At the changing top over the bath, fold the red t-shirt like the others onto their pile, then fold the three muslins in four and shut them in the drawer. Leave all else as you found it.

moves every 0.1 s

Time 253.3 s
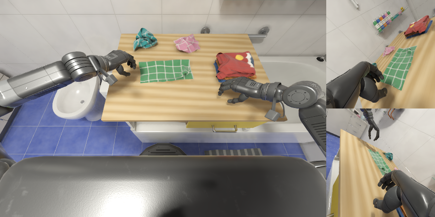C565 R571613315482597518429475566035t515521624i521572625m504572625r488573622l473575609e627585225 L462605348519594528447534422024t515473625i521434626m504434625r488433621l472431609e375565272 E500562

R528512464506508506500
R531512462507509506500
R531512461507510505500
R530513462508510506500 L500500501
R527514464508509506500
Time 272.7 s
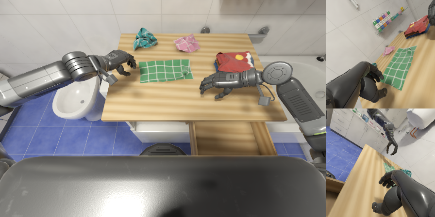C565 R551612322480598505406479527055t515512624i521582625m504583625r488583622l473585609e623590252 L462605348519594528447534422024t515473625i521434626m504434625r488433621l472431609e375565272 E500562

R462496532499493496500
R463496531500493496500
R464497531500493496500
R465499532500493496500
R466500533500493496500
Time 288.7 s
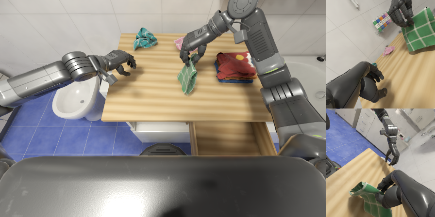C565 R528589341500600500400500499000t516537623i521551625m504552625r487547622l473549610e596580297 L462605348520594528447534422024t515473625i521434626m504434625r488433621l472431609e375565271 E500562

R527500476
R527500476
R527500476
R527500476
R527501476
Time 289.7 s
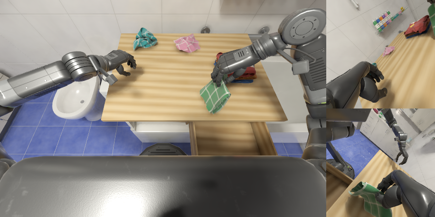C565 R555590317500600500400500499000t516537623i521552625m504552625r487547622l473549610e621580271 L462605348520594528447534422024t515473625i521434626m504434625r488433621l472431609e375565272 E500562

R526500472
R525500471500501500500
R525501471
R523501472499500500500
R521501474e514479460
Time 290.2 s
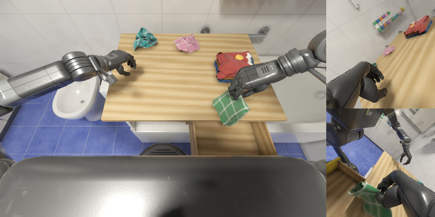C565 R568590303500600500400500499000t516537623i521552625m504552625r487547622l473549610e633570250 L462605348519594528447534422024t515473625i521434626m504434625r488433621l472431609e375565272 E500562

R521501474e504501465
R522502473e497518466
R524502472
R525502472e489528469
R525503473e490520469
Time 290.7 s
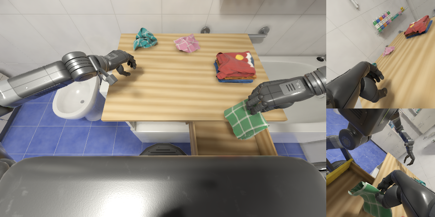C565 R580591289499600501400499499000t516537623i521552625m504552625r487547622l473549610e631578232 L462605348519594528447534422024t515473625i521434626m504434625r488433621l472431609e375565272 E500562

R525503475e494508466
R525503477e496499467
R525503480e496496470
R525504482e496496473
R525504485e496495476
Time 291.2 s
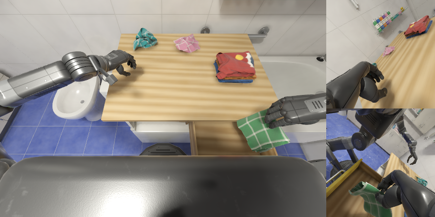C565 R593593278499600500400499499000t516537623i521552625m504552625r487547622l473549610e628579216 L462605348519594528447534422024t515473625i521434626m504434625r488433621l472431609e375565272 E500562

R526506488e497492479
R528509490e498488479
R528515492e499486479
R529519493e498491483
R528523494e496498488
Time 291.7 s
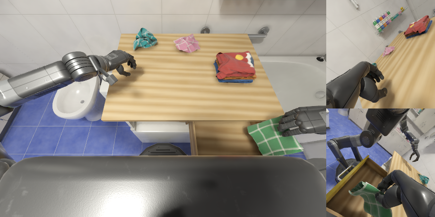C565 R606599274499600500400499499000t516537623i521552625m504552625r487547622l473549610e627574206 L462605348519594528447534422024t515473625i521434626m504434625r488433621l472431609e375565272 E500562

R526526495
R520526497
R515525499
R510523501
R507522501
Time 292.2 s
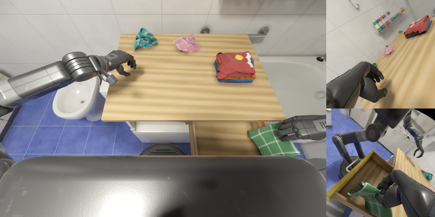C565 R617614272499600500400499499000t516537623i521552625m504552625r487547622l473549610e625576204 L462605349519594528447534422024t515473625i521434626m504434625r488433621l472431609e375565272 E500562

R505520501
R503517501
R502514501
R501512501
R500508500
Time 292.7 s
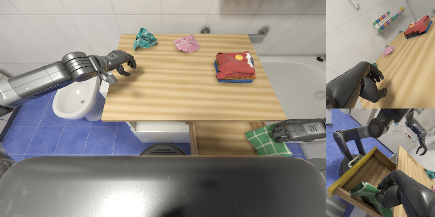C565 R618622272499600500400499499000t516537623i521552625m504552625r487547622l473549610e624578203 L462605349519594528447534422024t515473625i521434626m504434625r488433621l472431609e375565272 E500562

R500505500
Re501497499
R499500501
hold
hold
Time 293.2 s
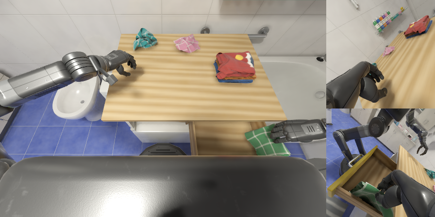C565 R618624272500600500400500499000t516537623i521552625m504552625r487547622l473549610e624577203 L462605349519594528447534422024t515473625i521434626m504434625r488433621l472431609e375565272 E500562

hold
hold
R499499501
R498499502
hold
hold
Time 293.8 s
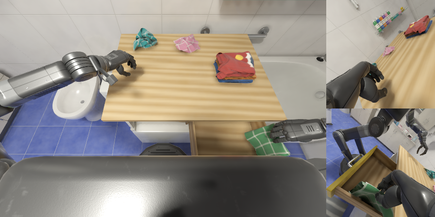C565 R618623272500600500400500499000t516537623i521552625m504552625r487547622l473549610e624577203 L462605349519594528447534422024t515473625i521434626m504434625r488433621l472431609e375565272 E500562

hold
hold
hold
hold
hold
hold
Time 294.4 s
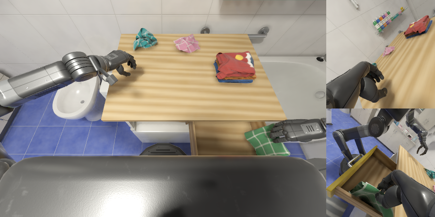C565 R618623272500600500400500499000t516537623i521552625m504552625r487547622l473549610e624577203 L462605349519594528447534422024t515473625i521434626m504434625r488433621l472431609e375565272 E500562

R499501501
R499503501
R499505501
R499507501
R498510501
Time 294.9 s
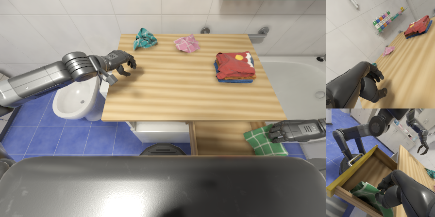C565 R618626272500600500400500499000t516537623i521552625m504552625r487547622l473549610e624578204 L462605349519594528447534422024t515473625i521434626m504434625r488433621l472431609e375565272 E500562

R497513501
R495513501501500498500
R492512500501500497500
R487511500500500496500
R483510500500500496500
